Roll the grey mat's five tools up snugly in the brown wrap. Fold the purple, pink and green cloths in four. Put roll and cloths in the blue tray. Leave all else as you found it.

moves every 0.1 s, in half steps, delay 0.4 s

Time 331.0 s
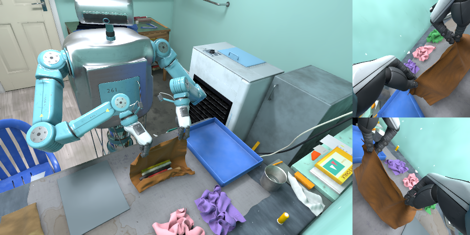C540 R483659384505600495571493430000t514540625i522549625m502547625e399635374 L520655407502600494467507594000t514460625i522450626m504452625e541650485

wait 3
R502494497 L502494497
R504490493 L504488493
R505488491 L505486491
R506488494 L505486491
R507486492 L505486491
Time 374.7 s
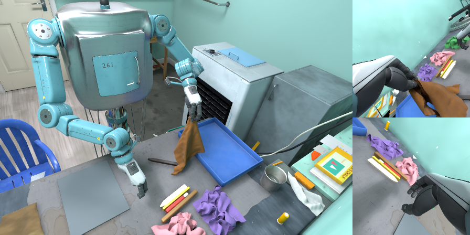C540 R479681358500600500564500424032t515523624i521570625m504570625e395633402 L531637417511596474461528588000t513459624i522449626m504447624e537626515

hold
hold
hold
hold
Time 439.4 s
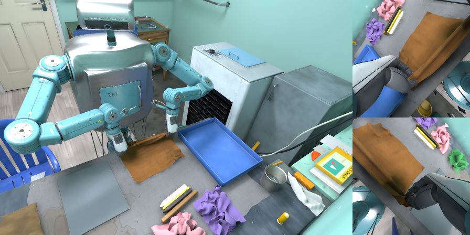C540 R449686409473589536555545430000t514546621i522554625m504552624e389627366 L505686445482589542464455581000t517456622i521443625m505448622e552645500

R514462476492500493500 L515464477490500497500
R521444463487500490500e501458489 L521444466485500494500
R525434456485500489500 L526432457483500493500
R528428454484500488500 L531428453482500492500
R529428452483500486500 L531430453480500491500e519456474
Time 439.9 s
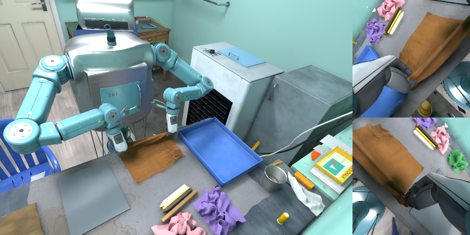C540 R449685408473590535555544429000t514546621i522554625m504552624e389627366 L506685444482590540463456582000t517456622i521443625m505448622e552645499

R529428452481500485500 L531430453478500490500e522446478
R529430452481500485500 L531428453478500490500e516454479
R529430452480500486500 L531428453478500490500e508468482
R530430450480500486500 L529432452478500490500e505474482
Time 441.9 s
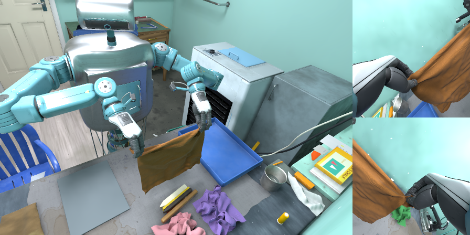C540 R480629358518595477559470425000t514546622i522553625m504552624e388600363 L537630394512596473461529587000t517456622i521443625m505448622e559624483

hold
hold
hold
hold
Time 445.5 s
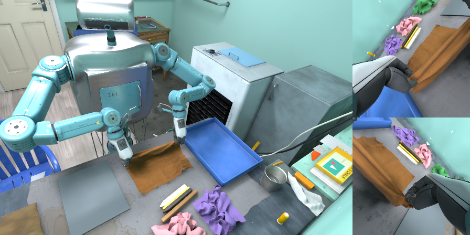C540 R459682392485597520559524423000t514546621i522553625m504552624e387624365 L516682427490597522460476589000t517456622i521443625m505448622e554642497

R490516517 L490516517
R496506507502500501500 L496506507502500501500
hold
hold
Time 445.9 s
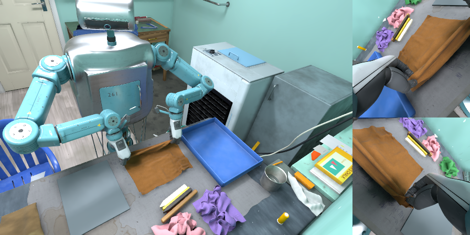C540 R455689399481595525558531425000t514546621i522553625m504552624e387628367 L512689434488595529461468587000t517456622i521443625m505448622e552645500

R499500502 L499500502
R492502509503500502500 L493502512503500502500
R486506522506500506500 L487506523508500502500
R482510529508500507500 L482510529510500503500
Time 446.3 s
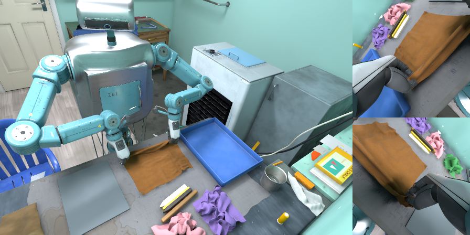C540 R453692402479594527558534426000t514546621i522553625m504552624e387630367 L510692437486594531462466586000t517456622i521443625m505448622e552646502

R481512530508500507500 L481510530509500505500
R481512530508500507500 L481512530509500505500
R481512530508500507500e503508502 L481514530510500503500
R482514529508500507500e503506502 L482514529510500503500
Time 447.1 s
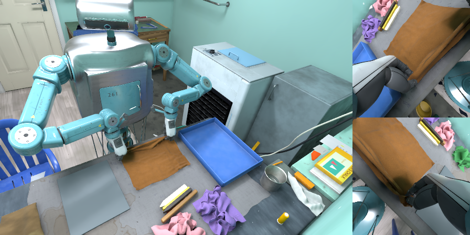C540 R447695412473590535555544429000t514546621i522553625m504552624e388633368 L504695447482590541463456582000t517456622i521443625m505448622e550647504

hold
Rt504517492
R497500501t503511495i498488495m501496498 L499500502t500489495i500512495m499500500
R496500503t501496501i498501499m500505500 L498498503t499505501i500500499m499492502
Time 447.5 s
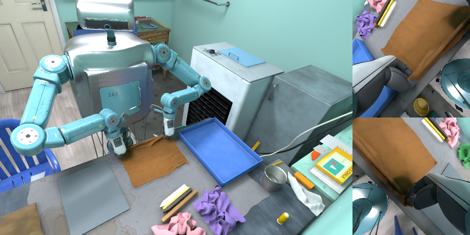C540 R445696415471588537554547430000t514546621i522553625m504552624e388634369 L502697450481588543464453581000t517456622i521443625m505448622e550648505

R498498503t501491503i499503500m500505501 L498496503t498510503i500498500m500492503
R498494503t501483503i499509500m500511501 L498494503t498517503i500491500m500488502
R498492503t501488502i499505500m500505500 L498492503t499510502i500494501m500496501
R498488503t500490501i500508500m500507500 L499490502t500509500i500492500m500494500
R499486502t500490500i500510500m500509500 L500488500t500510500i500490500m500490500e506492494
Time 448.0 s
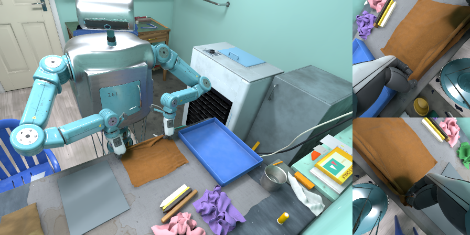C540 R445696415471588537554547430000t514545622i522555625m504555624e388634369 L502696451481588543464453581000t517458622i521443624m504443624e550648505

R500490500t500488500i500512500m500512500 L500490500t500510500i500490500m500490500
hold
Rt500495500
Lm500499500
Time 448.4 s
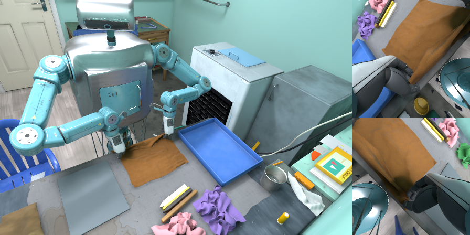C540 R445694416471588537554547430019t515530625i521563625m504563625e388634369 L501694451481588543464453581023t515472624i521434625m504435625e550648505

hold
R502494497 L502496497
R505480491498500499500 L508484491
R512470484497500498500 L515474481
R518470476496500495500 L522474469498500499500
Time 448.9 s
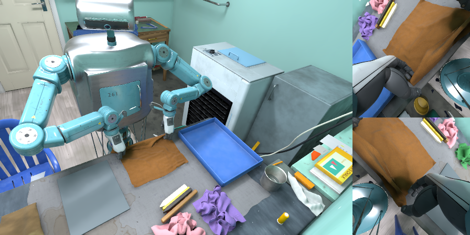C540 R445694416471588537554547430039t515519624i521574625m504574625e388633368 L501694451481588543464453581039t515480624i521426625m504426625e551647505

R527478465492500493500 L528478458493500496500
R542484450485500489500 L535482446483500493500
R557488440481500485500e515482494 L541484436475500488500
R562492434479500481500e514484496 L545490431471500486500
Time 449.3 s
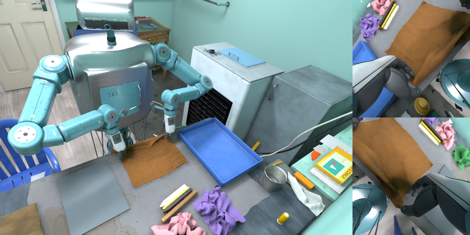C540 R446690414472589536555546430040t515519624i521574625m504574625e388631368 L503691449481588543464453581040t515481624i521426625m504426625e552646503

R561498433478500483500e513490498 L544496431470500488500
R558506434478500483500e512498500 L544504431472500489500
R555512435478500483500e511504501 L544512431473500487500
R552518435478500483500e510510503 L543518432473500487500
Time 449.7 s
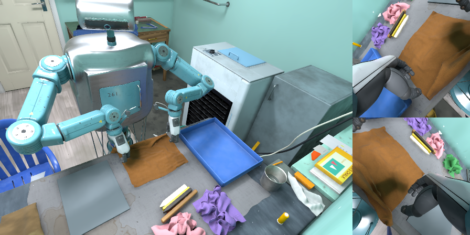C540 R454686404479594528558535426040t515519624i521574625m504574625e390627366 L510687438486593533462464585040t515481624i521426625m504426625e553644500

R547520441478500483500e509512505 L537520438476500489500
R537520454483500486500e506512506 L528522449482500492500
R527516469488500489500e504510505 L518518464487500495500
R513510485 L510510483
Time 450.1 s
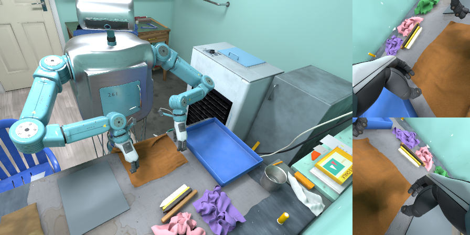C540 R467687389491599512561515422040t515519624i521574625m504574625e393626366 L520687422494599514460485590040t515481624i521426625m504426625e553644499

R503504495 L503502495497500498500
hold
L499500502
R499502502t500502500 L497504505t500497500i500503500m500503500
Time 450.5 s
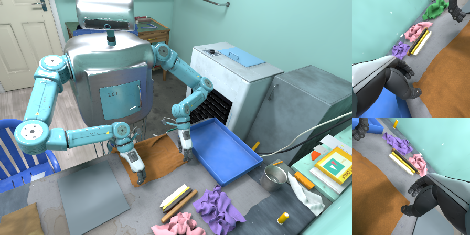C540 R476691378500600499562499421040t515519624i521574625m504574625e395629367 L526691411500600500459500591040t515481624i521426625m504426625e551646498

R496510507500504500500t500508499i500497500m500499500 L493510512501496498500t500494499m500502500
R495518509t500502500i500499500 L490518517499494497500t500499500i500500501m500501500
R495524509499504497500t500504499i500498500 L488524516499496497500t500496500i500502500m500501500
R497526505499504497500t501511498i500493499m500496500 L493526512501498498500t501489498i500508498m500504499
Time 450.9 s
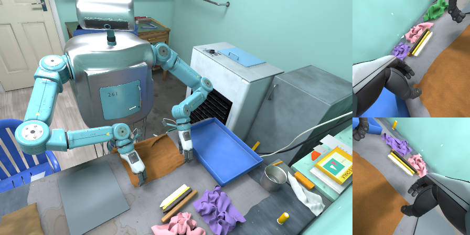C540 R476692377501600499562498421040t515519624i521574625m504574625e395629367 L527692410501600499459502591040t515481624i521426625m504426625e551646498

R498524503t500499500i500501500m500501500 L496522507t500501500i500501500m500501500
R500518500i500501500m500499500 L499518502
R500516500 L498518499
R500514500 L500514500i500499500
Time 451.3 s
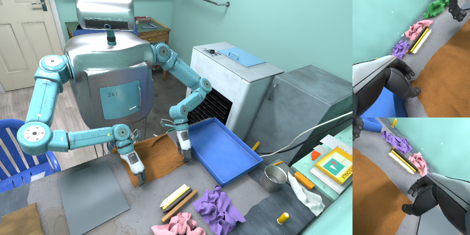C540 R476695379502600498560497420034t515524624i521572625m504573625e395631368 L525695413503600498457503590034t515477624i521427626m504428625e550648500

L500508500
hold
hold
Rm500499500 Lt500500501i500502500m500501500
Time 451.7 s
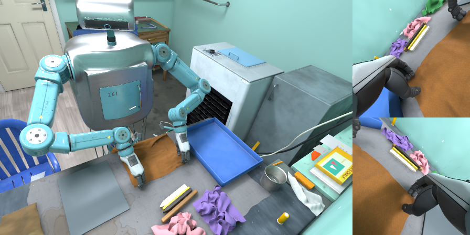C540 R475699379502600498559497419033t515524624i521571625m504572625e395634369 L525699414503600499457502590033t515477624i521429626m504429625e549650501

Rt500501500m500500501 Lt500498500
Rt501511498i500493499m500497499 Lt501488498i500508498m500504499
Rt502521495i500487497m500494498 L502504501t502478494i500514496m500507498
Rt502524493i500485496m500492497 Lt503475492i499516495m500509497
Rt502518494i500488497m500492498 Lt502482494m500507498
Ri499492498m500494499 Li500507499m500506499
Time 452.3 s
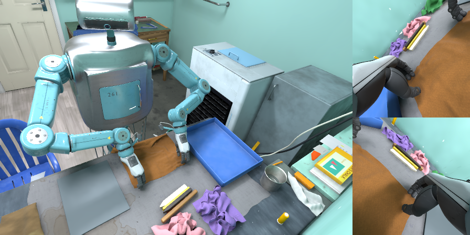C540 R475700379503600499559497419033t515523624i521571625m504571625e395634370 L525700414503600499457502590033t515477624i521429625m504429625e548650501

Rt501506499i499494499m500495500 Lt500495499i500505499
R500500500t501507498i499493498m500496500 Lt501494498i500508498m500504500
Rt499486506i501505503m500502503 Lt501492498i500509498m500504500
Rt499492504i501503502m500503502 Lt501494498i500508498
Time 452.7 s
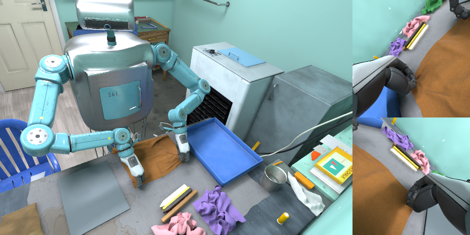C540 R475700379502600498559497419000t517546618i521557622m504563623e395635370 L525700414503600499457502590000t517454618i520445621m504438622e548650501

Rt499490504i501505502m500503502 Lt502491497i499510497m500504500
Ri500500501m500500501 Lt502489496i499511496m500504500
Rt500506499i500496499m500498500 Lt502490496
Rt502517494i499489496m500494498 Lt502492497
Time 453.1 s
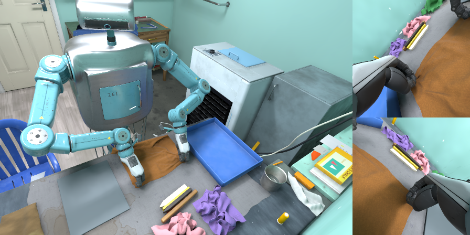C540 R475700379502600498559497419000t516545620i520557623m504559623e395635370 L525700414503600499457502590000t516453619i521445623m504444622e548650501

Rt503524490i499485494m500492497 Lt502489495i499513495m501503499
Rt502518492 Lt502488495
Lt502487495i498513495m500503499
Ri499488495m500497499 Lm500503499
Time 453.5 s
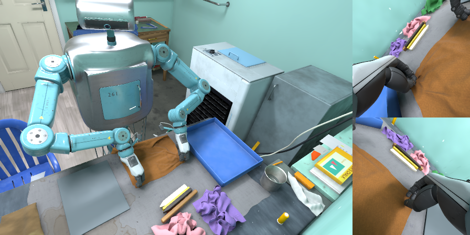C540 R475700379503600498559497419006t515538623i521559625m504560625e395635370 L525700414503600499457502590000t516453620i521445624m504447623e548650501

Rt500493504i500501502m500501503 Lt502486494i498514494m500504499
Rt500495504i500500502m500499503
Rt500497503i501498501m500498502 Lm500504498
Rt501503501i501495500m500495500 Lt503486493i500515493
Ri500494500m500494500
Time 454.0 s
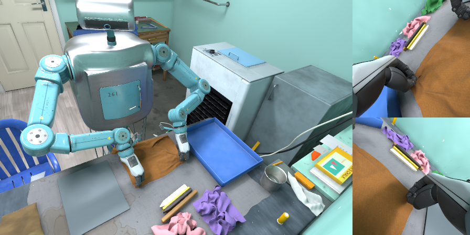C540 R475700379502600498559497419000t515548621i521555624m504554623e395635370 L525700414503600499457502590000t515452620i521446624m504448623e548650501

Rt500504500i500493499m500494500
Rt501504499m500496499
Rt502516495i498488496m501493497 Li497514494
Rt503526490i497482493m501490495
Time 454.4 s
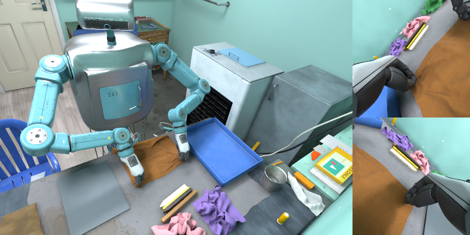C540 R475700379503600498559497419000t515543624i521555626m504553626e395634370 L525700414503600499457502590000t514452621i520446624m504449623e548650501

R499504502t504531486i497479490m501489494
R499500502 L500498500
R499490502 L502490501i499515493
R499484502 L503484499
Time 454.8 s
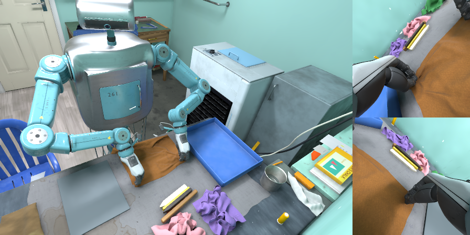C540 R476700379503600498559497419000t515543625i522551626m504549626e395634370 L525700414503600499456502590000t515452620i522447624m504449623e548650501

R500480500 L501480498
R500480500 L498480499t501508504i503500501m500498502
R499480502e504484493 L500480500t501506504i503503501m500501502
R498474503t499500500i498497499m497502500 L500474500t501504503i502504500m500502502e508488493
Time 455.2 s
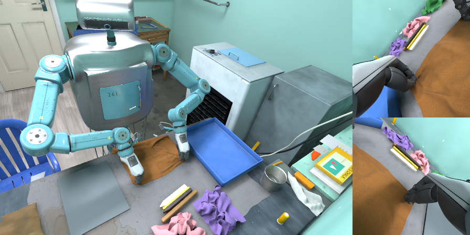C540 R475699379502600498559497419000t516547625i523552626m507546625e395634369 L525699414503600499457502590000t514452620i520446625m504449623e549650501

R498464503t499497500i498499499m497504500 L500464500i500505499m500500501e512484491
R498460503 L500460500t501491497i499509497m501503499e509484492
R498470503i499497499 L500470500t502484494i499513495m501505497e506490494
R499486502t501505498i499493498m500501500 L500486500t501493497i500507497m500503498
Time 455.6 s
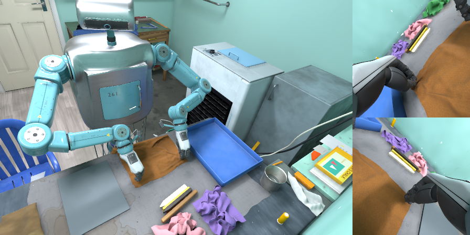C540 R475695380503600498559497419000t516547625i523552626m507546625e394632368 L525695414503600499457502590000t515456623i521445626m504448625e550649500

Rt500501499i500495499m499502501 Lt501498500i500503499m500501500
Rt500500499i500497499 L500500500t501499500
R500500500t500499499
Lt500498499m500501499
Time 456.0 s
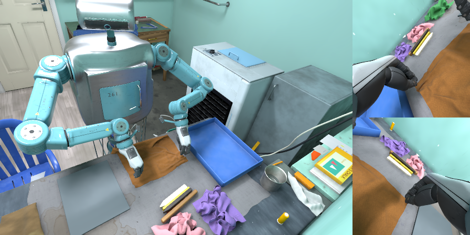C540 R475688380503600498559497419000t515545625i521553626m504548624e394628367 L525688414503600499457502590000t515456624i521448626m504450625e551646499

hold
Rt501503499
Rt501504499
Rm501499500
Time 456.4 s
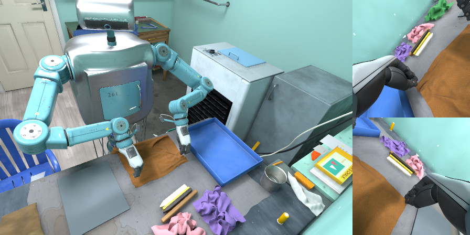C540 R475687380502600498559497419000t514542624i522551626m503549625e394628367 L525687414503600499457502590000t515457624i522448626m504450626e552646499

hold
Rt501503499
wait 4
Ri501501500 Li500503499
hold
Rt501503499i501502500
Rt501502499
hold
Rt501503499
Rt501504499i500502500
hold
hold
hold
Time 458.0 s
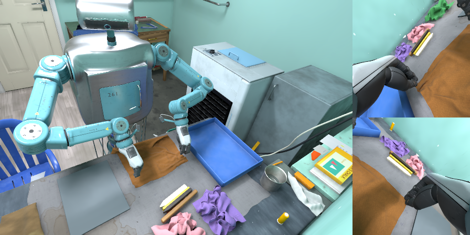C540 R475688380502600498559497419000t513541624i522549625m504550625e394628367 L525687414503600499457502590000t515457624i522448626m504450625e552646499

hold
Rt500503498
Ri501502500
hold
Rm500500499
R498506499t500497500i501509502m500506500 L501506503t500504500i500496500m500495500
R497512498500502500500t500483502i502521503m499517502 L502512505500498500500t500518501i502482502m500482502
R496516500t501473501i501532502m500527501 L501516507t500527500i501473501m500478501
R496516500501502503500t501476500i501527499 L501518507500496500500t500524500i499477499m500478500
R496518500501502503500t501486499i498515497m500514499 L501516507i498488498m500486499
R497518498t500495500 L501516507499498502500
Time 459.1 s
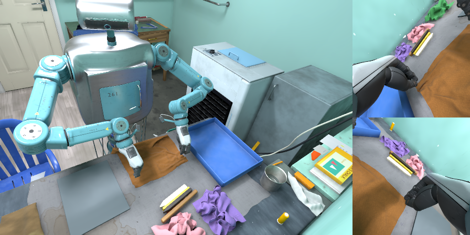C540 R474688380503600498559497419000t513540623i522549625m504551625e394628367 L525688414503600499457502590000t515458624i522447626m504449625e552646499

R497516498500504500500t500499500 L502516508501498503500t501501500i499500500
R497514498 L501516507
R497510501t501501500 L500510504500498500500
Ri500499499
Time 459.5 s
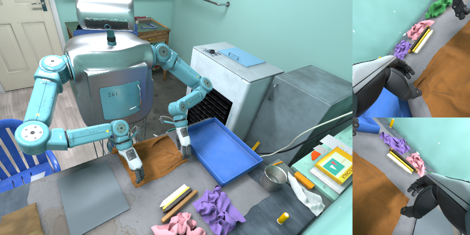C540 R474691380501600499557498418049t514514624i523579626m504577626e394630368 L525691415503600499455502589047t515484624i522421626m504423626e551647501

Rt501501500
hold
R500502500
R500510500499500502500 L500508500499500502500
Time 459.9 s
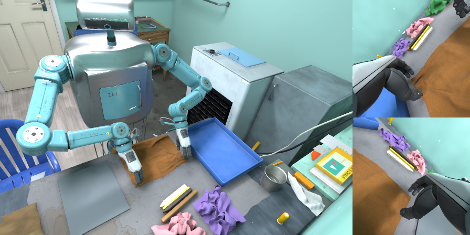C540 R473694380501600499556498417052t514513624i522581626m504580626e394632368 L525694417502600499453502588050t515486624i521421626m504421625e550648502

R500518500496500503500 L499520502501500503500
R500522500496500503500 L501524503501500503500
R502520501 L500520500
R500518500 L500516500
R500514500 L500514500
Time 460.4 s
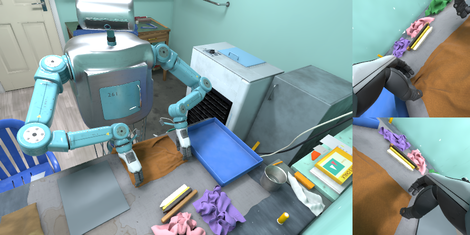C540 R473696380500600498556498417051t515514624i522579625m504580626e394632369 L525696417501600499453501588049t515485624i521421626m504421625e550648503

R500508500 L500510500
hold
Li500499500
Rt501501501
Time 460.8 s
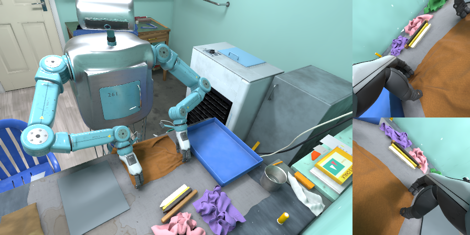C540 R473699380500600497556498417051t515514624i522579625m504580626e395635370 L525699417501600499453501588049t515485624i521421626m504421625e549649504

Rt501502501i499498501m500497500 Lt500497500i500502499m500502500
Rt501504500i499498500m500498499 Lt500492499i500506499
Rt501515498i499491499m500495499 Lt501482497i500512498m500506499
Rt502525495i500485497m501492498 Lt502473494i500516497m500509498
Rt502525494i500485497m501491498 Lt502481496i500512498
Rt501513497i500492499m500493499 Lt500494500i500505500m500506500
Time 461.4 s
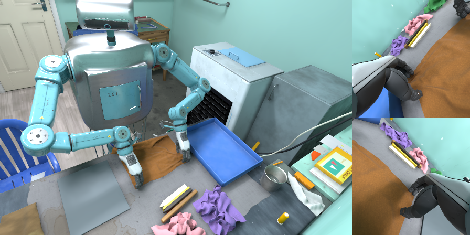C540 R473700380500600497556498417049t515514625i521579626m504578626e395635370 L525700417501600499453501588048t515485624i521422625m504421625e549649504

Rt500500501i500498501 Lt499504502i500499501
Rt499494503i500502501m500498501 Lt499506503m500503501
Rt499494503i500502501 Lt499505502i500498501
Rt500492502i500505501m500502501 Lt500507502i500495502m500499501
